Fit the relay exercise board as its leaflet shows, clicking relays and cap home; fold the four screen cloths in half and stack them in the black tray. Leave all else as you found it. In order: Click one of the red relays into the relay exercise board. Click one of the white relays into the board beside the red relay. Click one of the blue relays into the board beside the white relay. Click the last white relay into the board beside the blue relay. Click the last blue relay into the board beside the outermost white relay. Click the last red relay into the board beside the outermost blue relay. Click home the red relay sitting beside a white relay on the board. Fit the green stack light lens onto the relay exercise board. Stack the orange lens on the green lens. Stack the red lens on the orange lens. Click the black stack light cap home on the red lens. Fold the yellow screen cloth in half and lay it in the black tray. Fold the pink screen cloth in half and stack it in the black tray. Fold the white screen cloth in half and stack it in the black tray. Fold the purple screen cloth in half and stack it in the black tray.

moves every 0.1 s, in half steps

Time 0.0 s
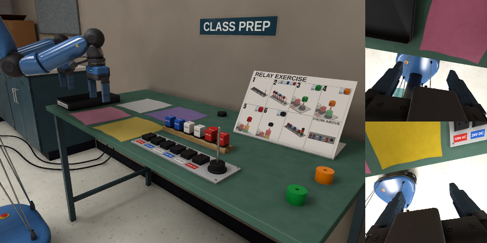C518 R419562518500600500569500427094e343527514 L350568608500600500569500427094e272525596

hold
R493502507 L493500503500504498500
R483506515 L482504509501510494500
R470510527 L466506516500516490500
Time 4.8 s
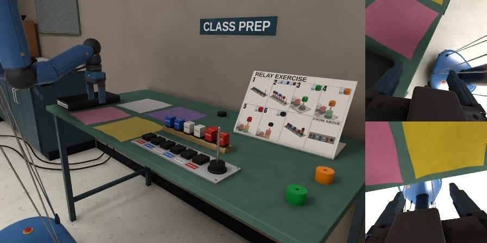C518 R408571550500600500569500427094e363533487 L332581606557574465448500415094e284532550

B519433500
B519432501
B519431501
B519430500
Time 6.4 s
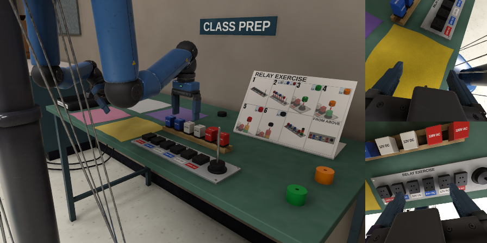C518 R506572492500600500569500428094e462533428 L429581548557574465448500414094e383532491

B509465500
B508470500
B507475500
B506481500
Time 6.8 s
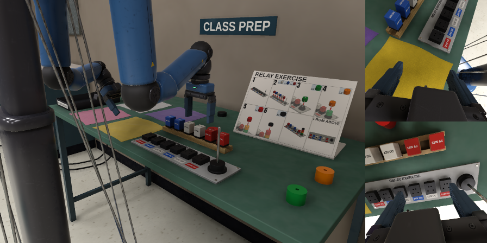C518 R517571485500600500569500428094e474533421 L440581541557574466448500414094e395532483

B504487500
B502492500
hold
hold
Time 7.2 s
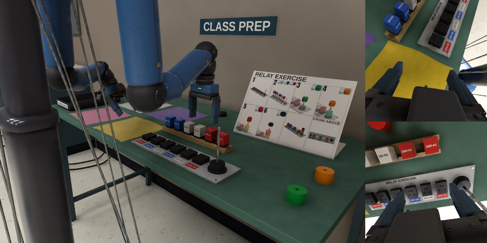C518 R520572484500600500569500428094e478533419 L443581540557574465448500414094e399532481

hold
hold
hold
hold
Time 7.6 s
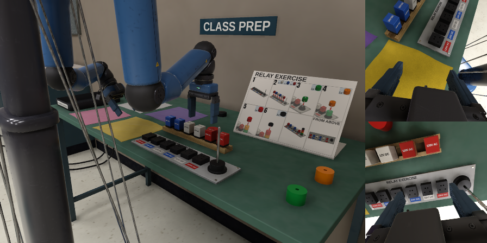C518 R519571484500600500569500428094e478533419 L443581540557574465448500414094e399532481

R511504504500500500495
R522508511500500500484
R536512516
R545516520500500500477
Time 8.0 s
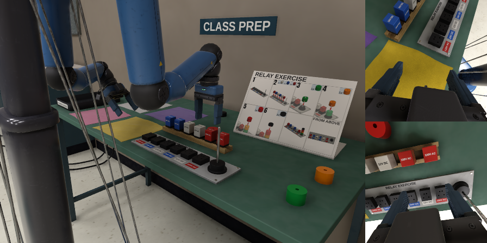C518 R526574487500600500569500428071e480532422 L443581540557574465448500414094e399532481

R550516523
R550516523500500500489
R550518523
R547520520500500500494
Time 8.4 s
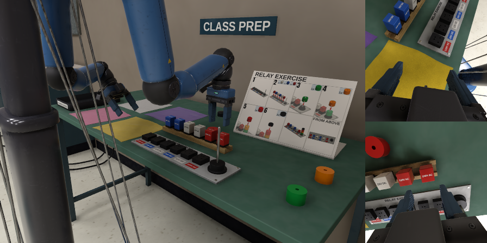C518 R537578492499600500569500428050e487531429 L443581540557574465448500414094e399532481

R534528515
R520536510
R509536504502500498500
R502528500
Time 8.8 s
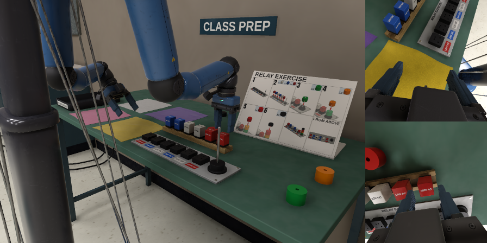C518 R541585494499600500569501428050e490530433 L443581540557574465448500414094e399532481

R500516498
R500504498500500500497
R500500500500500500497
hold
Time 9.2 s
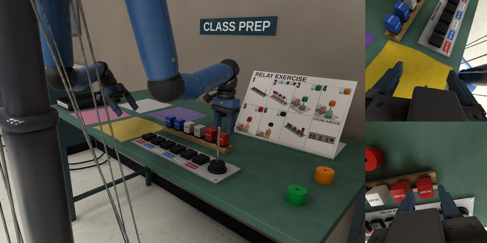C518 R541587494500600500569501428050e490530432 L443581540557574465448500414094e399532481

hold
hold
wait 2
R498506498
R498514498
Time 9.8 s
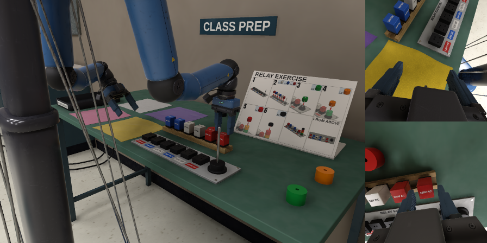C518 R541587494500600500569501428047e490530432 L443581540557574465448500414094e399532481

R498522500
R498528500
R498530500
R498528500
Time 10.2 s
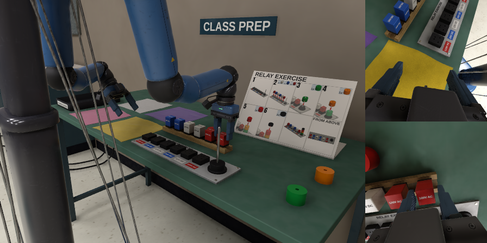C518 R540593493499600500569501428047e490530432 L443581540557574465448500414094e399532481

R500522500498500498500
R500516500
R500508500500500500500
hold
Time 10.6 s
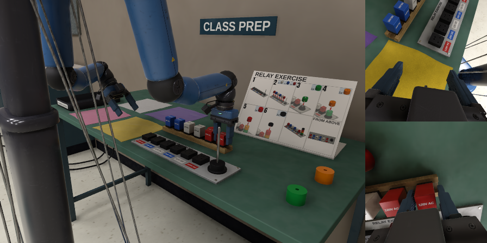C518 R540597493500600499569500428047e490530432 L443581540557574465448500414094e399532481

hold
R498500500500500500460
R498500500500500500460
R500500500500500500460
hold
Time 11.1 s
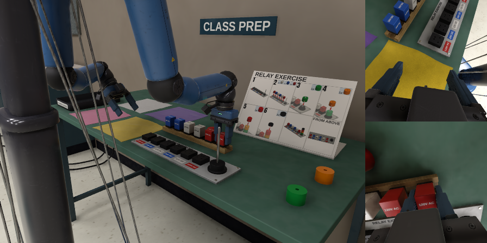C518 R540597493500600500569500428038e490530432 L443581540557574465448500414094e399532481

R500500500500500500461
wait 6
R500500500500500500510
R500500500500500500506
hold
hold
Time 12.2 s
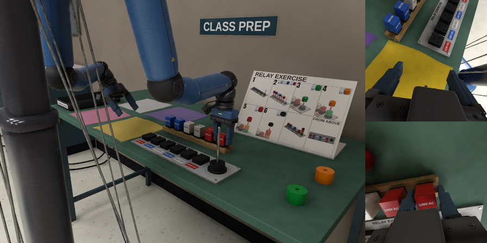C518 R540597493500600500569500428048e490530432 L443581540557574465448500414094e399532481

hold
hold
hold
hold
R500494500
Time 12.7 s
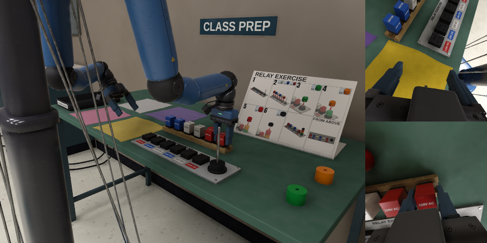C518 R540597493500600500569500428044e490530432 L443581540557574465448500414094e399532481

R500490500
R500490500
R500492500
hold
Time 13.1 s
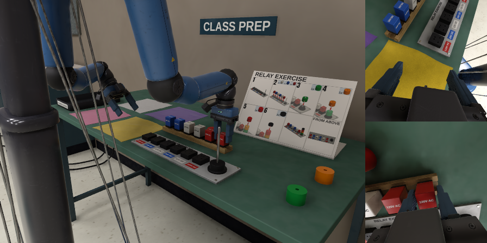C518 R540595493500600500569500428044e490530432 L443581540557574465448500414094e399532481

R500498500
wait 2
R500500500500500500460
R500500500500500500460
R500500500500500500460
R500498500500500500462
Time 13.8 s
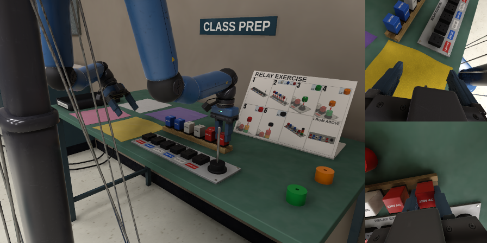C518 R540595494500600500569500428034e490530432 L443581540557574465448500414094e399532481

hold
hold
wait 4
R500490500
R500476498
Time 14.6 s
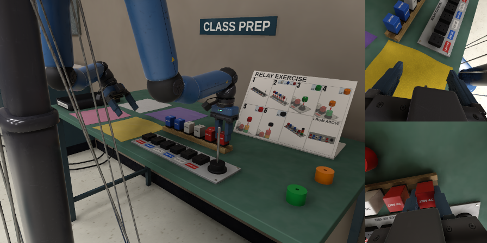C518 R540593493500600499569500428033e490530432 L443581540557574465448500414094e399532481

R498462498
R493456492
R483464482
R476478470
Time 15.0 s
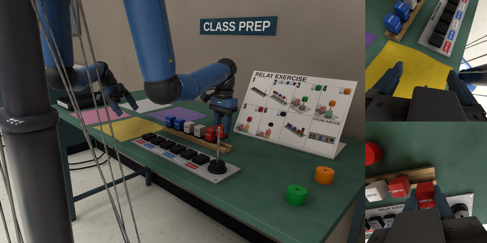C518 R538585491500600500569500428033e488531430 L443581540557574465448500414094e399532481

R469490461
R466496456
R465500454
R465500454
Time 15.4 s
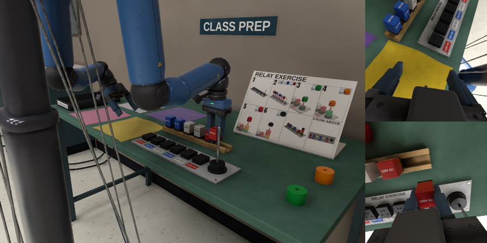C518 R530584481500600500569500428033e480532421 L443581540557574465448500414094e399532481

R464498456
R464498456
R465498454
R465500454
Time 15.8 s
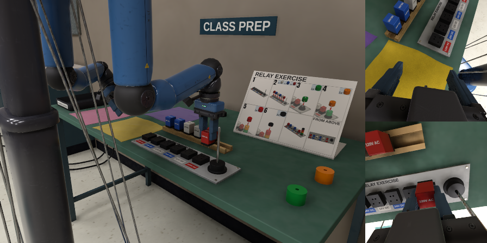C518 R523584471500600500569500428033e472533411 L443581540557574465448500414094e399532481

R466502458
R471506465
R484516478
R495522493
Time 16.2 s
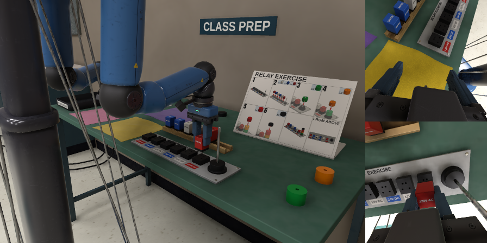C518 R518587464500600500569500428033e466532404 L443581540557574465448500414094e399532481

R498516498
hold
hold
hold
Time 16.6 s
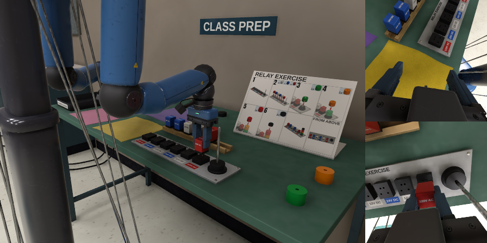C518 R518588464500600499569500428033e466532404 L443581540557574465448500414094e399532481

R500504502
R502508502
R502510502
R500508500
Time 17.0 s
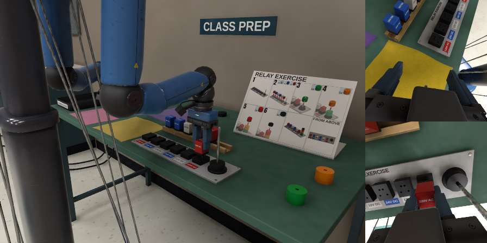C518 R518590465500600499569500428033e466532404 L443581540557574465448500414094e399532481

R500506500
R500506500
R500506500
R502508500
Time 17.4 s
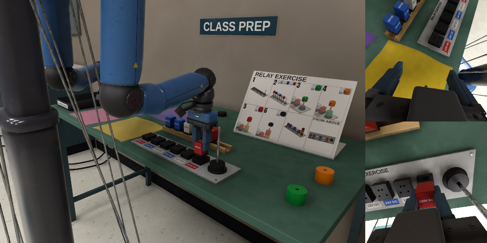C518 R517591465500600499569500428033e466532404 L442581540557574465448500414094e399532481

R502510500
R502510500
R502510500
hold
hold
